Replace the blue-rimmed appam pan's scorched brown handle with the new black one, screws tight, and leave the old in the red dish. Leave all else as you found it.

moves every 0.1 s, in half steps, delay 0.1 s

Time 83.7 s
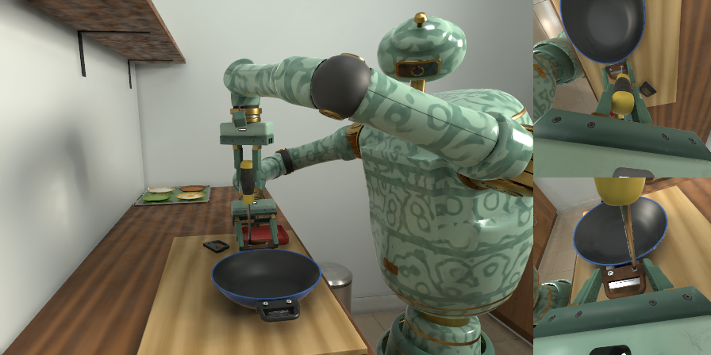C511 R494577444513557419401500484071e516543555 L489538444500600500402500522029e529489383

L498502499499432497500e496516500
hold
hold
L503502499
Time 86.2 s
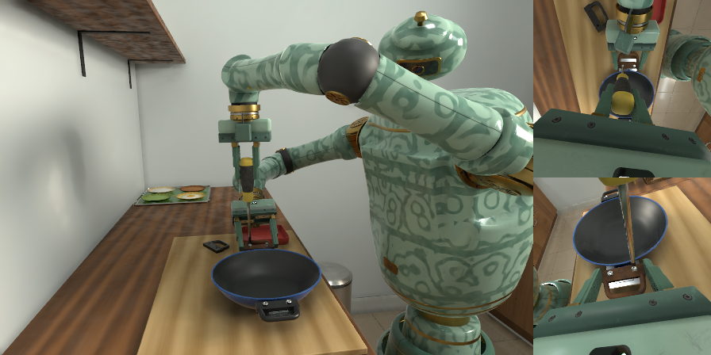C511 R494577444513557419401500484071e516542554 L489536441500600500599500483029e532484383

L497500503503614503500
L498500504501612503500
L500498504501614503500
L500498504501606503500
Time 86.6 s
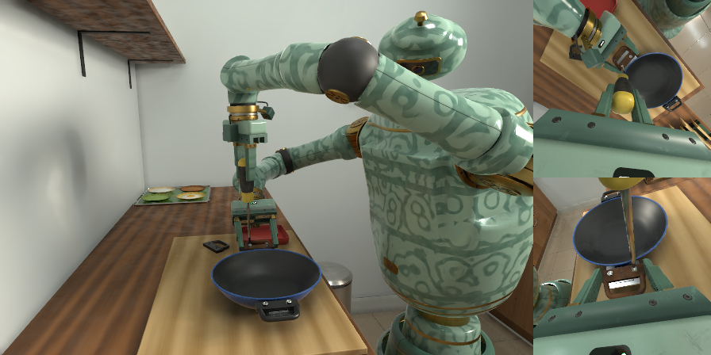C511 R494577444513557419401500484071e516542554 L488537442500600500551500414029e532483384

L499506502502566501500
L500512500500514500500
L501508498498460499500
L503502497498418499500
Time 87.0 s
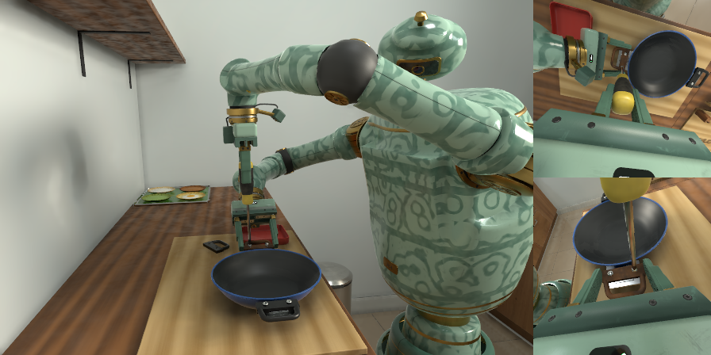C511 R494577444513557419401500484071e516542554 L488538442500600500520500402029e531484385

L504502495498398499500
L504502495499394497500
L504502495497394497500e495510496
L505502498497396497500
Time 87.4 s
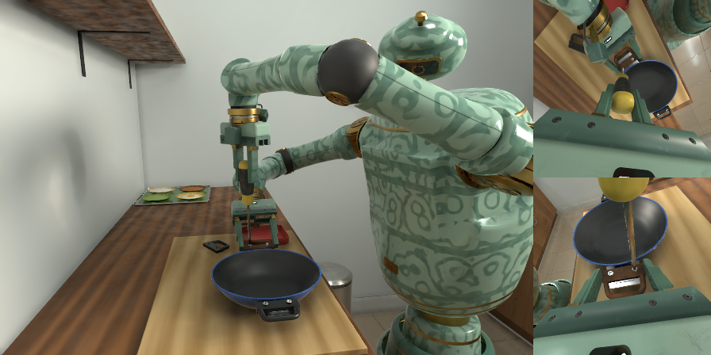C511 R494577444513557419401500484071e516542554 L488538441500600501581501442029e531484383

L505502498497396497500
L507502499497394497500
L507502499497394497500
L507502499497396497500
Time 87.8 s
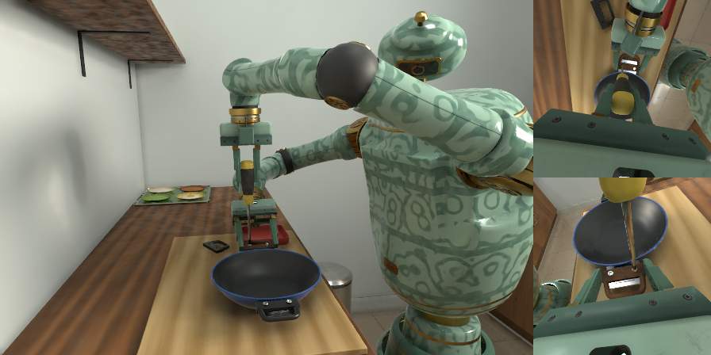C511 R494576444513557419401500484071e516542554 L489538441500600501599500517029e531486382

L506502501497394497500
L506502502497396497500
L506502502497396497500
L506502502497396497500
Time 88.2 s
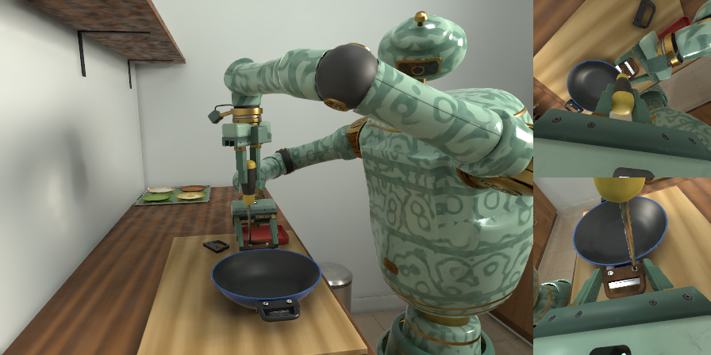C511 R494577444513557419401500484071e516542554 L490538442500600501557500582029e531486382

L503502503497394497500
L503502503497394497500
L503502503497396497500
L501502503499402497500e496512500
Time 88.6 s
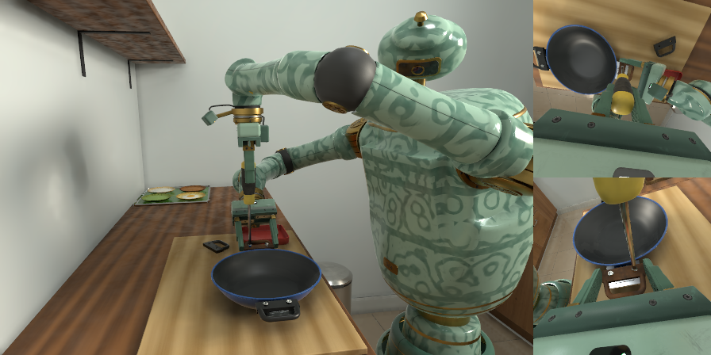C511 R494577444513557419401500484071e516542554 L490538443499600500482500598029e530487382

L502502501499438497500
hold
hold
hold
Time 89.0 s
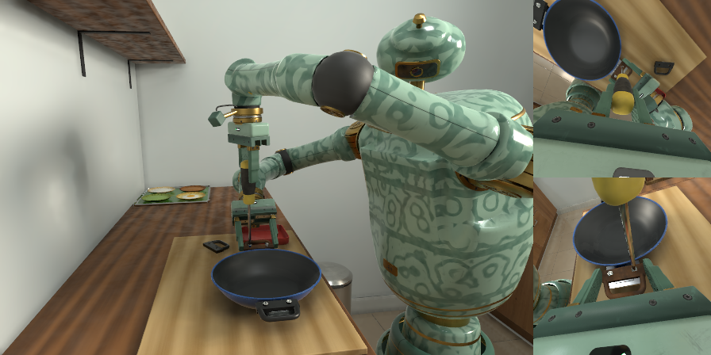C511 R494576444513557419401500484071e516543555 L490538443499600501448499585029e530488382

L502492501
L503482499
L505474493500496500500
L509472484501492503500
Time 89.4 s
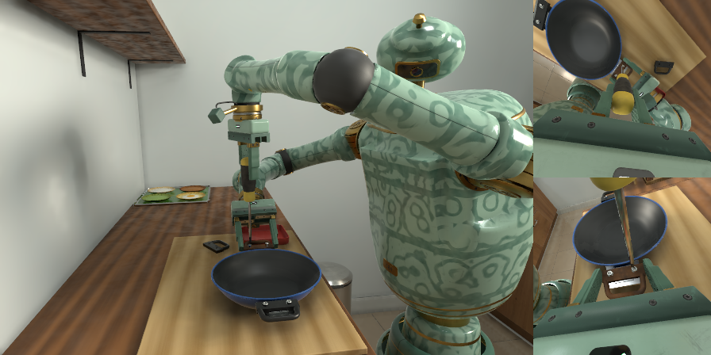C511 R494577444513557419401500484071e516543555 L490536443500600500447500585029e530487383

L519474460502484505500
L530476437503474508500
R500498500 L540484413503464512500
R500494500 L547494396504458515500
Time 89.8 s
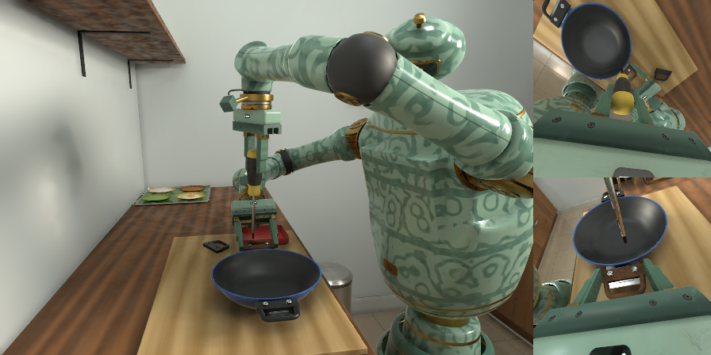C511 R494577444513557419401500484071e516543555 L495531433494600502435494576029e533484372

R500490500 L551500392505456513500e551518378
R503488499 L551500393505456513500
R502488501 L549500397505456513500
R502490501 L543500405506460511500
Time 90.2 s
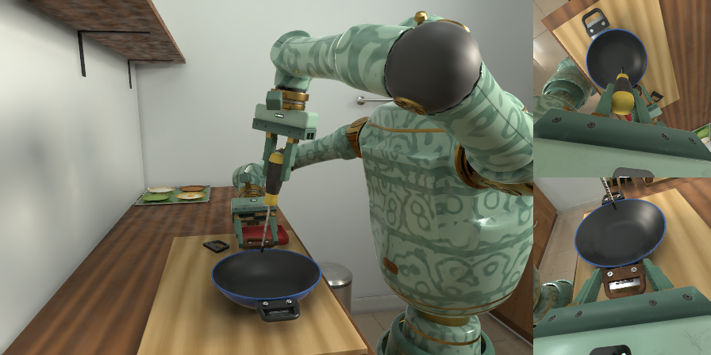C511 R494575444513557419401500484072e516542555 L506530410481598503415482550029e545487346

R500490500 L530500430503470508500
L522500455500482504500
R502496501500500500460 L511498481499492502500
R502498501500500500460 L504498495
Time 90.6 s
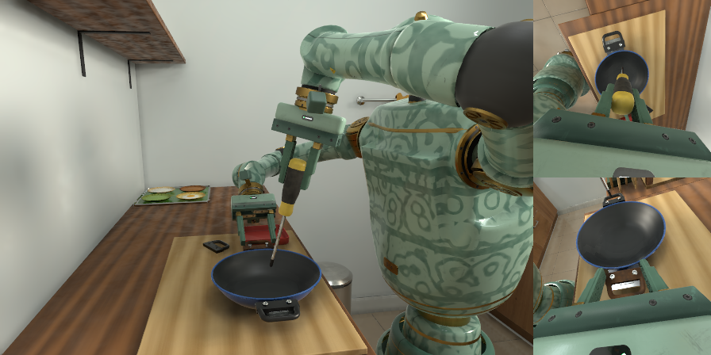C511 R494573444513557419401500484061e516541555 L512531396475597502409475532029e557490332

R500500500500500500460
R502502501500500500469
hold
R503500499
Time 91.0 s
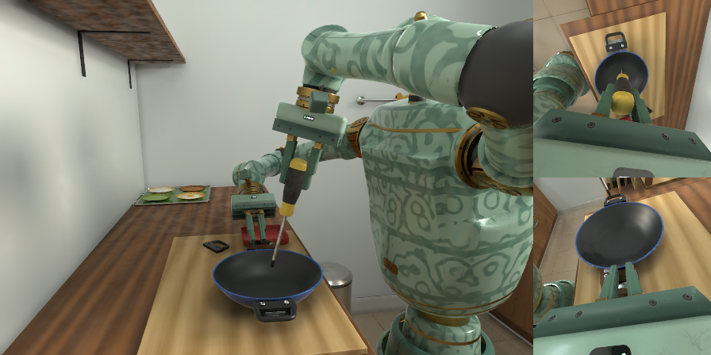C511 R494573444513557419401500484002e516541555 L512531396475597501408476532029e557490332

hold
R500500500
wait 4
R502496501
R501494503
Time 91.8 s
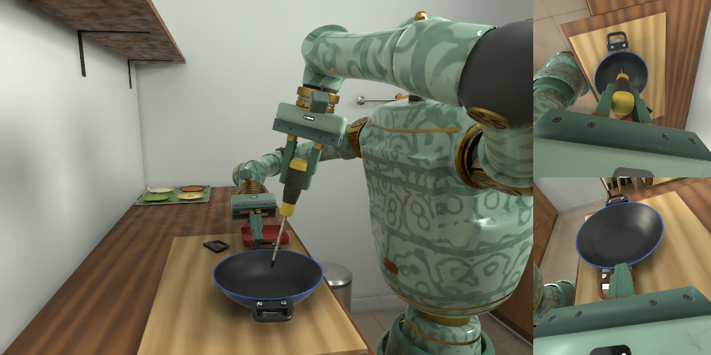C511 R494573444513557419401500484000e516541555 L512531396475597501409476532029e557490332

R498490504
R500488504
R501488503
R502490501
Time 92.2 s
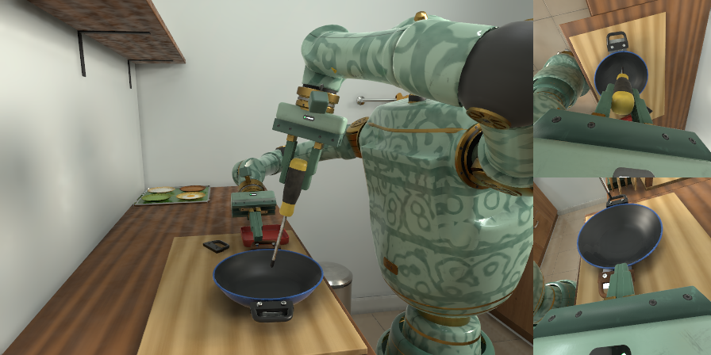C511 R494571444513557419401500484000e516540555 L512531396475597501409476532029e557490332

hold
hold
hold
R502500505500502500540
